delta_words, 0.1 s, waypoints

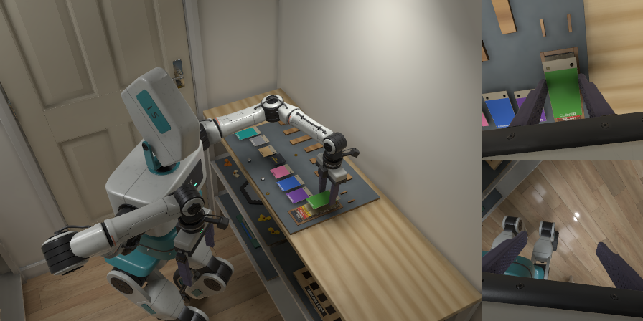R -155 1059 732, 0 100 0, -39 0 -92, 128. L 279 1240 1139, -1 100 0, 42 0 -91, 57. Base. Camera 1308, -2 68 74, 100 3 0

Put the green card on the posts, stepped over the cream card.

R left 1 near 1 L right 2 down 4 away 1 tipright 1 close 6 B500500500
